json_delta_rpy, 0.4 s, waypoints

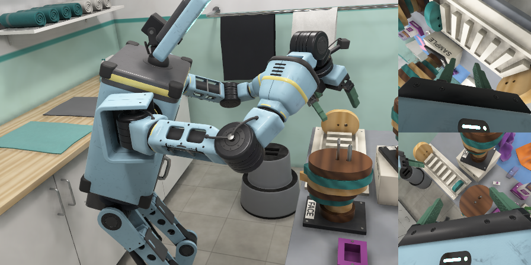R 612 -182 377, 44 37 -82, 64 -77 0, 110. L 669 191 158, 44 -56 -70, 23 83 -51, 42. Base. Camera 341 -1202 765, -11 90 -42, 99 7 -10

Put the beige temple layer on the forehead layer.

{"right": {"position": {"x": 0.2, "y": -0.1, "z": 0.3}}, "left": {"position": {"x": 43.9, "y": 136.7, "z": -14.5}, "rotation": {"roll": 27.0, "pitch": -7.1, "yaw": -1.6}}}
